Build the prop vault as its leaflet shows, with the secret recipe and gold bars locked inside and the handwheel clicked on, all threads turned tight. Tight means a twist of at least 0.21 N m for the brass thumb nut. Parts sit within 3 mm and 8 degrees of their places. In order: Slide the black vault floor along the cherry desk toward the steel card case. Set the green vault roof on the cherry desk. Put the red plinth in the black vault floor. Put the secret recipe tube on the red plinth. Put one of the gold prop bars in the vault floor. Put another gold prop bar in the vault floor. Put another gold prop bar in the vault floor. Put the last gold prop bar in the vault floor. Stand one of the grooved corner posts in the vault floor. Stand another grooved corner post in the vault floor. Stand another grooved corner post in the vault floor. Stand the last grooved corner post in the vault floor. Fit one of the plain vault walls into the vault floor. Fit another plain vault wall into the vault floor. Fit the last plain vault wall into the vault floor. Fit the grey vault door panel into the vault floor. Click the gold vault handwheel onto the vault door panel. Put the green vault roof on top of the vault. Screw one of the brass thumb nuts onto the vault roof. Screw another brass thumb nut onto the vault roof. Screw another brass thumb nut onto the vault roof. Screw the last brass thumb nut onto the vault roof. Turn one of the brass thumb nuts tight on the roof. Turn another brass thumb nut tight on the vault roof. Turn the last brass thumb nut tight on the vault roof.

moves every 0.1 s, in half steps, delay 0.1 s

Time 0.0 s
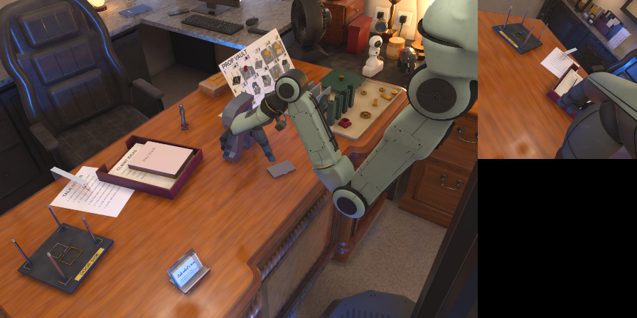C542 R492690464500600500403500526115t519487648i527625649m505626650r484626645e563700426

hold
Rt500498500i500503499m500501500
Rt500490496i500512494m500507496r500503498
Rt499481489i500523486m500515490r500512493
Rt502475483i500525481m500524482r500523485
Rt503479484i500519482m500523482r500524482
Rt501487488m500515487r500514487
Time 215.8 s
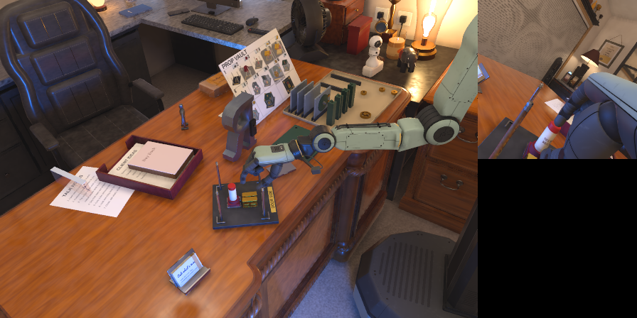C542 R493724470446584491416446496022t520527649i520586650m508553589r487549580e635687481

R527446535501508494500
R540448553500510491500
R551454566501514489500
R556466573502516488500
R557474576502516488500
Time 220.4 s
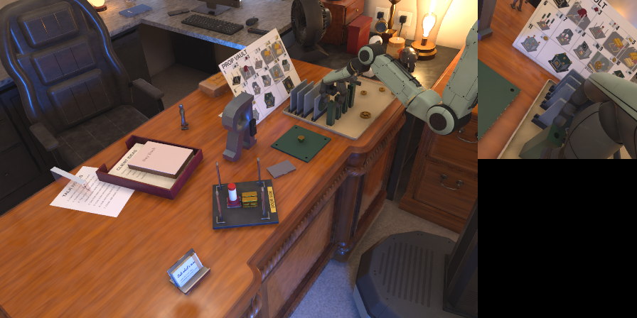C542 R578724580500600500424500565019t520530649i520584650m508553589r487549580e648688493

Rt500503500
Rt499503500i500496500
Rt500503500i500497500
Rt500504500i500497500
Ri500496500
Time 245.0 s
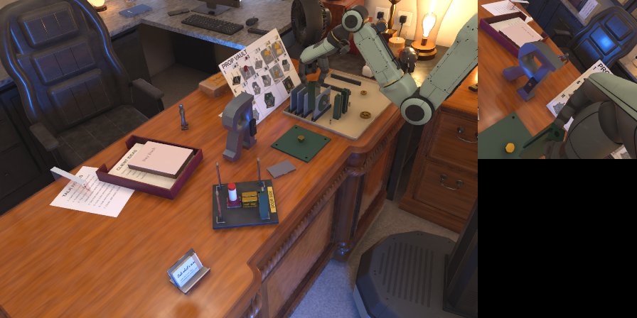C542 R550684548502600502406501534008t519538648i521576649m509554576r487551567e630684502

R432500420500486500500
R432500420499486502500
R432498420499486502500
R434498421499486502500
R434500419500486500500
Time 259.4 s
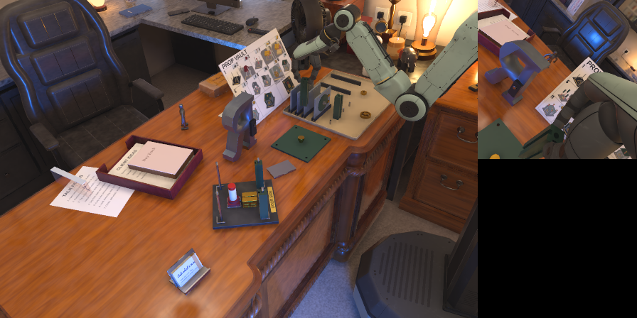C542 R544684556500600503409499541009t519536648i521575650m508554576r487551568e626682506

R422498430501488503500
R423498431501486503500
R424498430501486503500
R422498430501488503500
R422500430499488502500
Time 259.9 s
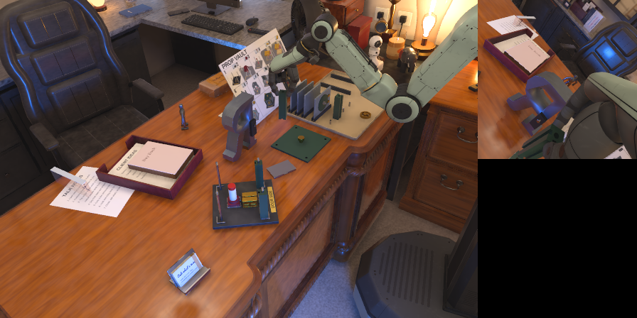C542 R522684537499600504404498529009t519536648i521575650m508554576r487551568e616679501

R422498430499486502500
R423498431501486503500
R423498431501488503500
R423498431501488503500
R422498430501486503500
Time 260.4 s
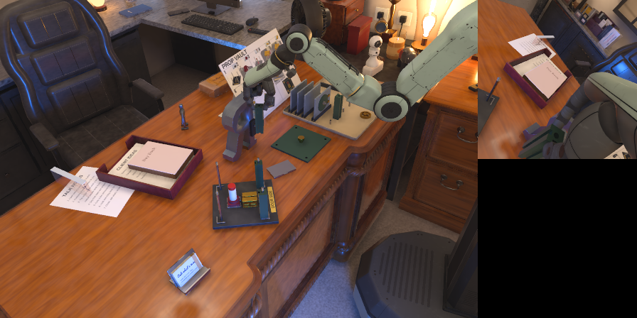C542 R500684518499600504402498518009t519536648i521575650m508554576r487551568e603674496

R422498433501486503500
R422498433498488504500
R424498434498488504500
R428500436501488503500
R434504442501490503500
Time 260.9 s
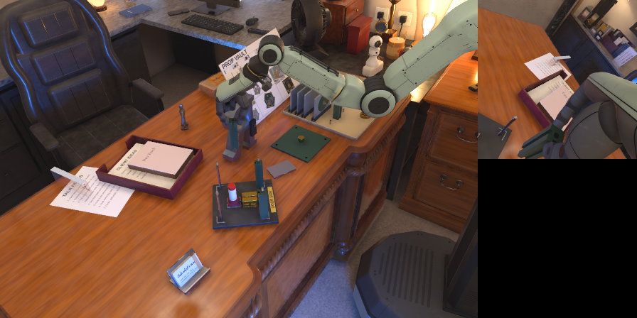C542 R479684499498600504400497505009t519536648i521575650m508554576r487551568e589665491

R442506448501490503500
R454510459500492504500
R469514477500494504500
R485512490
hold
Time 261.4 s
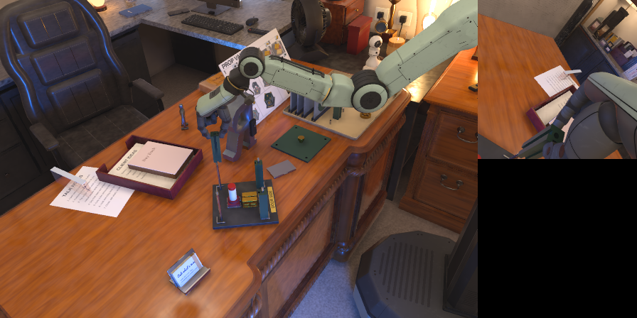C542 R466687488496600505400497498009t519536648i521575650m508554576r487551568e580657486

R499500502
hold
hold
R501502503
R499508502502502501500
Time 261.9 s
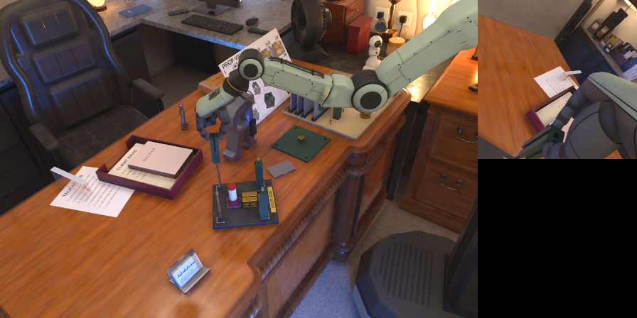C542 R465688488496600505400496498009t519536648i521575650m508554576r487551568e580657486

R500510500
R501510498
R503510499
R503510499
R502510501
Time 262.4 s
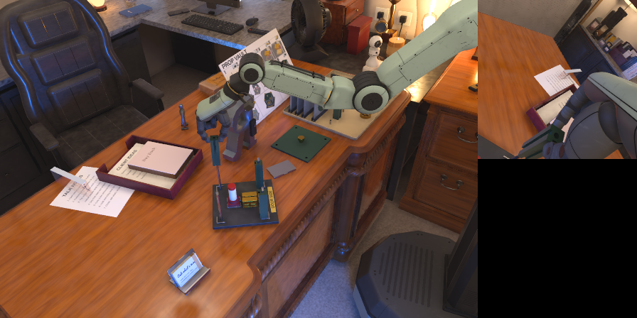C542 R466691488495600505400496499009t519536648i521575650m508554576r487551568e581657485

R500510500
R500508500
R500508500
hold
hold
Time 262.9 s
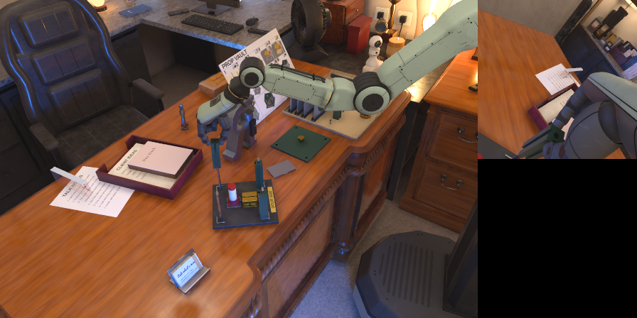C542 R466694488495600505400496499009t519536648i521575650m508554576r487551568e582658485

hold
hold
R495510504496500495500
R492520507493500492500
R493528508495500493500
R496532503
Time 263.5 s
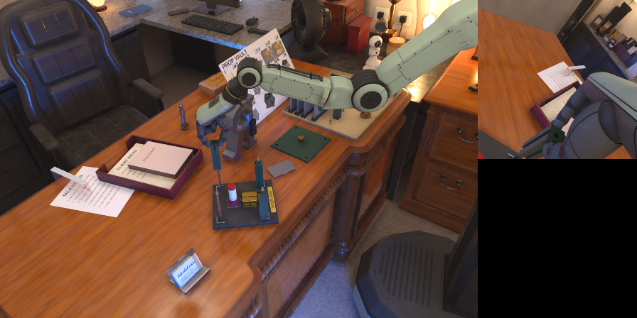C542 R465696489499600503400499499009t519536648i521575650m508554576r487551568e580656487

R500540500
R501548498500500500500
R503552499
R500552500
R502552501
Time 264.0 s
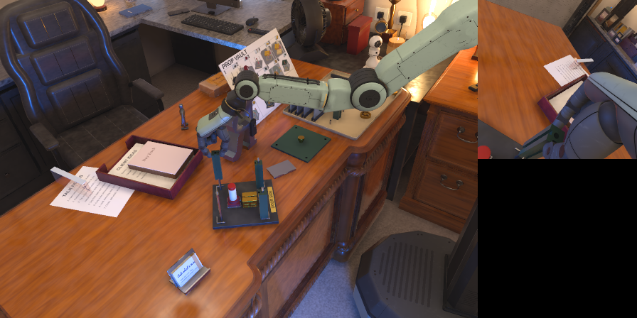C542 R464706489501600502400501499009t519536648i521575650m508554576r487551568e580656487

R502546501498500499500
R502536501
R502528501
R500520500
R500514500
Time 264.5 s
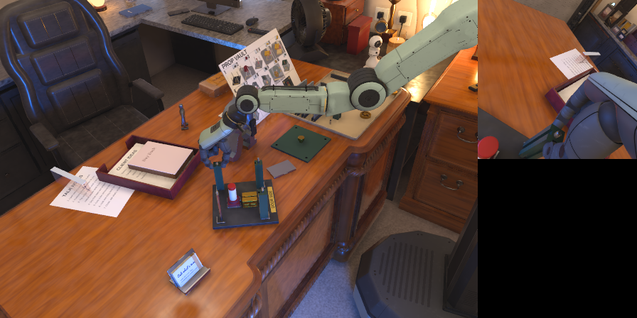C542 R464720489501600501400501499009t519536648i521575650m508554576r487551568e579656487

hold
hold
R500494500
R500490500498500499500
R500494500
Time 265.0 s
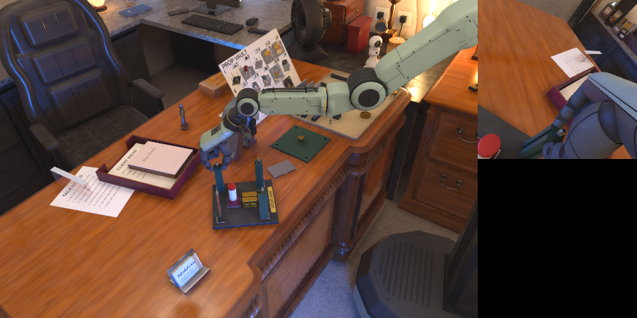C542 R464721489501600501400501499009t519536648i521575650m508554576r487551568e579656487

R500502500499500497500
R500508500
R500508500
hold
hold
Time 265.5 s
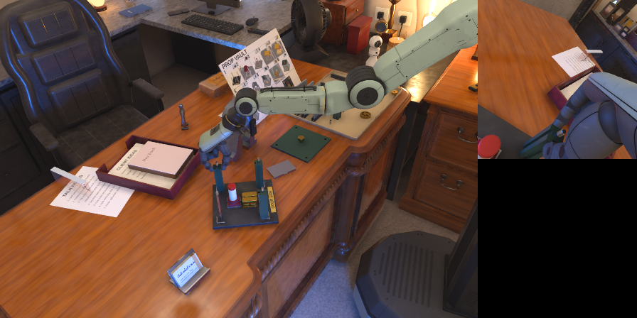C542 R464722489502600500400502499009t519536648i521574650m508554576r487551568e578654487

R502504501t502510498i502491498
Rt500499500i500499500
Ri500501500
hold
Rt500500499i500500499
Rt500499500i500501500
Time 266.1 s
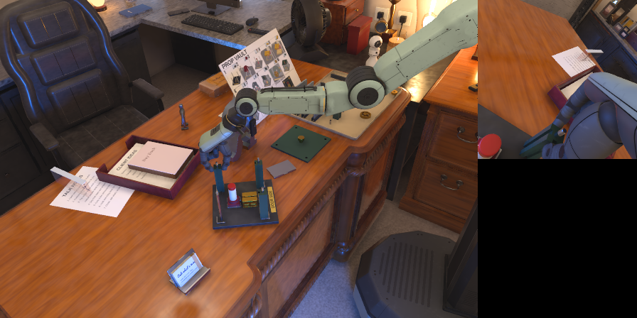C542 R464722489502600500400502499012t519534648i521577650m508554576r487551568e578654487

Rt500495500i499504500m500500501r500500501
R500500500i499506500m500501504r500498505
Rm500498508r500499506
Rt500499500m500496507r500499506
R500492500m499499507r500499506
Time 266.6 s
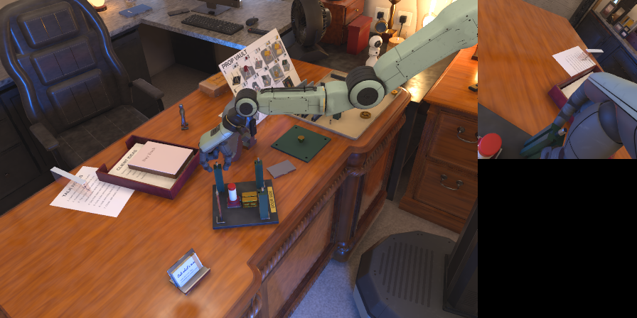C542 R464722489503600500400503499019t519529648i520583650m508553582r487550573e578654487

R501480498m499500506r500499505
R501472498r500499504
R502470501
R508464507500502500500
R518452517500504500500r500500501
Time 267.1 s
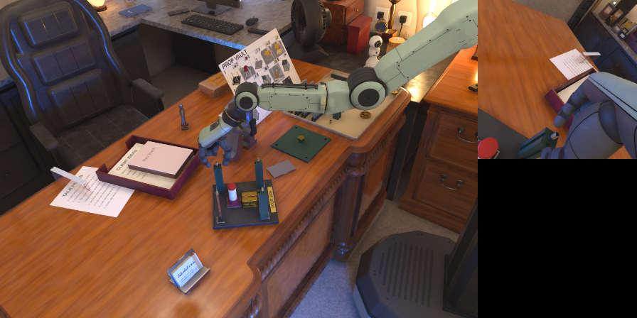C542 R465717489502600500400502499019t519529648i520584650m508552589r487549579e579655487

R536450531498506499500
R556458548498510499500
R570472560500512500500t501503500i500498500
R579484565500512500500t500500501i499500500
R581494569499514497500t500502500i500498500
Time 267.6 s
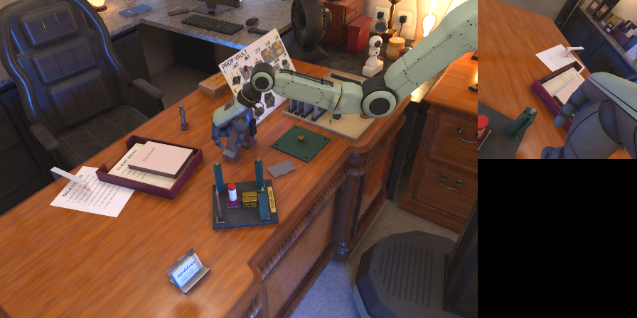C542 R478705500501600500400501507017t519531648i520583650m508552589r487549580e590665490

R580500570499514497500t500498500i500500501
R581502569501514498500
R581502569501514498500
R581500569501514498500i500500499
R582502571501514498500
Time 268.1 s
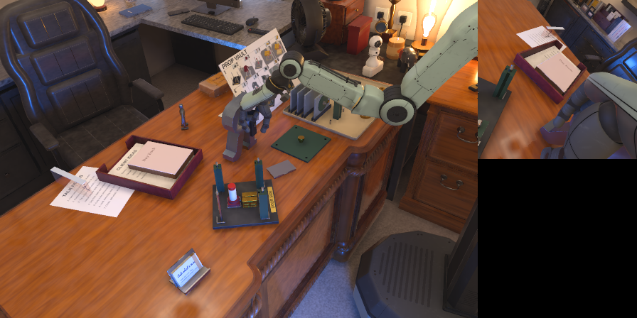C542 R501705519500600499402500520019t519529649i520584651m508552589r487549580e607676495

R582502571499514497500
R581502569499514497500
R581502569501514498500
R583502570501514498500
R581500569501514498500
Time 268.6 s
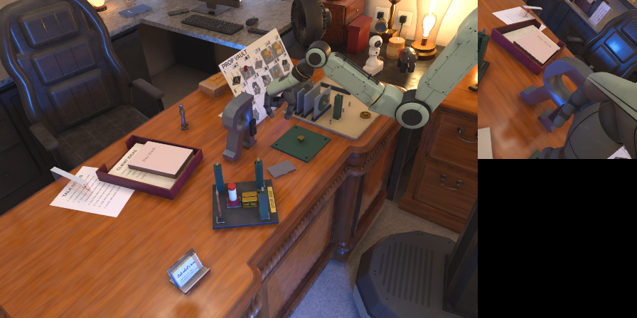C542 R523705537500600499406500533019t519529649i520583650m508552589r487549580e622683497

R580502570501514498500
R580502570501514498500t500499500
R583502570501514498500
R581500569501514498500
R581500569501514498500
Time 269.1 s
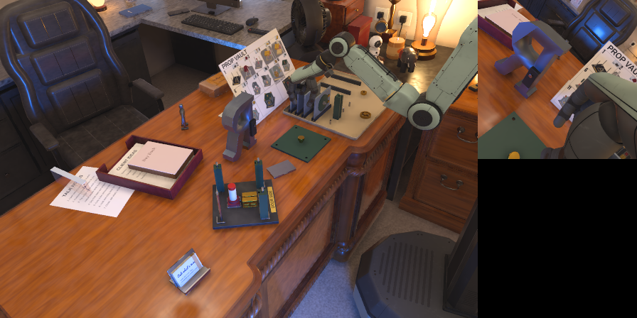C542 R546705556500600499411500545020t519528649i520583650m508552589r487549580e634686498

R581500569501514498500i499501500
R581502569501514498500
R579502568501514498500
R579502568501514498500
R576504566501512498500
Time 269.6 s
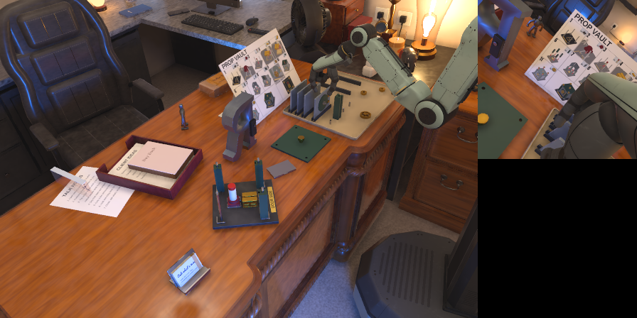C542 R568705574500600499417500556020t519528648i520584650m508552589r487549580e641687499

R570510560503512499500
R563518552503512499500t500499500
R553526545501510498500
R537532532501506498500
R520532518
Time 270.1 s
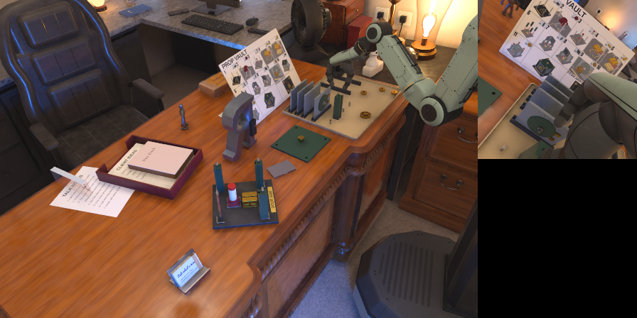C542 R586710588500600500424500564021t519528648i520584650m508552589r487549580e645687501

R508524507
R502510501500502500500
hold
hold
hold
R497514501
